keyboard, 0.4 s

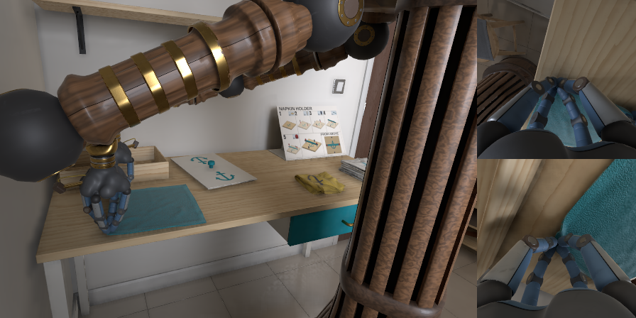R -409 473 973, 0 100 0, 33 0 -94, 4, tips 0 -11 178, 15 3 178, 3 12 177, -13 -2 179. L -338 471 742, 0 100 0, -100 0 1, 1, tips 0 11 180, 10 1 182, -1 -9 182, -13 3 177. Base. Camera 498, 2 32 95, 100 -7 0

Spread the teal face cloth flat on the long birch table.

R> z25 thumb 0 -7 1 index 8 0 3 middle -1 9 3 ring -10 0 3 L> a1 z27 thumb 0 6 0 index 12 0 2 middle 0 -11 2 ring -8 0 4
